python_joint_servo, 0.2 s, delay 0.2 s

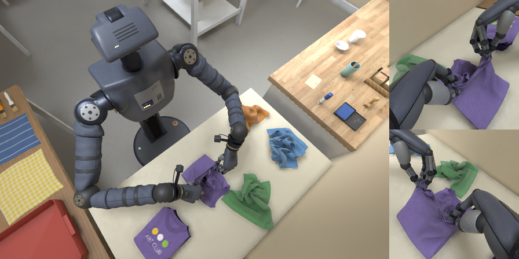R joints 54 42 -59 107 70 -63 37, 507 -62 939, -27 34 -90, 88 47 -8, 0, tips 8 49 123, 21 50 126, 4 66 125, -12 49 120, -27 54 109. L joints 38 30 -34 107 61 -80 27, 507 74 938, -27 -34 -90, -88 47 8, 0, tips 16 -46 123, 23 -61 126, 5 -60 125, -12 -51 120, -27 -56 109. Torso joints 699. Base. Camera 573 -140 1839, -29 26 -92, 63 78 2
right.servo_j([0.948, 0.725, -1.022, 1.874, 1.214, -1.102, 0.646])
right.gripper.move(0.000)
right.move_thumb(0.008, 0.049, 0.123)
right.move_index(0.021, 0.050, 0.126)
right.move_middle(0.004, 0.066, 0.125)
right.move_ring(-0.012, 0.049, 0.120)
right.move_little(-0.027, 0.054, 0.109)
left.servo_j([0.657, 0.532, -0.587, 1.876, 1.057, -1.400, 0.472])
left.gripper.move(0.000)
left.move_thumb(0.016, -0.046, 0.123)
left.move_index(0.023, -0.061, 0.126)
left.move_middle(0.005, -0.060, 0.125)
left.move_ring(-0.012, -0.051, 0.120)
left.move_little(-0.027, -0.056, 0.109)
torso.move(0.699)
base.move(0.000, 0.000, 0.000)

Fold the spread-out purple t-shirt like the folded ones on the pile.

right.servo_j([1.010, 0.620, -1.032, 1.632, 1.311, -1.166, 0.530])
right.move_thumb(0.020, 0.081, 0.104)
right.move_index(0.018, 0.029, 0.115)
right.move_middle(0.005, 0.057, 0.121)
right.move_ring(-0.012, 0.048, 0.120)
left.servo_j([0.767, 0.453, -0.621, 1.634, 1.096, -1.440, 0.399])
left.move_thumb(0.020, -0.077, 0.105)
left.move_index(0.020, -0.040, 0.117)
left.move_middle(0.005, -0.050, 0.121)
left.move_ring(-0.012, -0.050, 0.120)
left.move_little(-0.027, -0.057, 0.109)
